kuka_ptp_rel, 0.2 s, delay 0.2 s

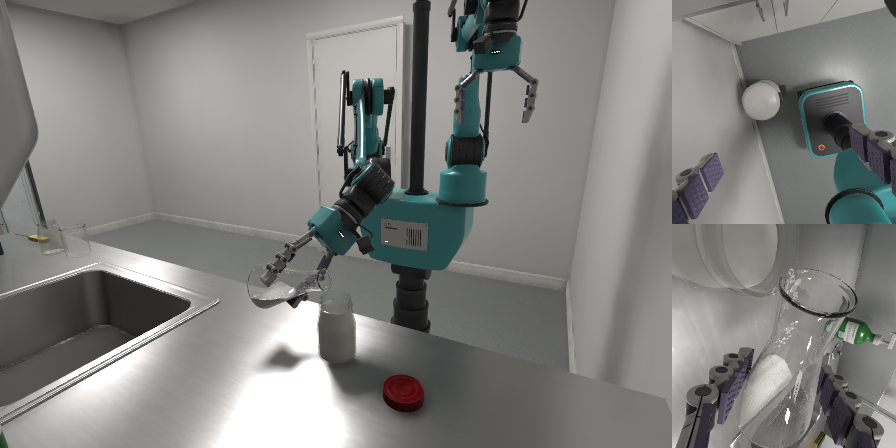R joints -27 61 124 -46 62 -27, 819 43 108, 70 -35 -62, 57 -24 78, 62. L joints 19 -4 91 0 90 -19, 414 307 371, 0 0 -100, 0 -100 0, 116. Torso joints 243. Camera 1255 424 387, -82 -50 -28, -51 86 -4

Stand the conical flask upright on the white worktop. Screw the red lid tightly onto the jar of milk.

R: PTP_REL {A1 0.12, A2 0.00, A3 -0.19, A4 0.59, A5 -0.07, A6 -0.09}
R: GRIP(50.7)
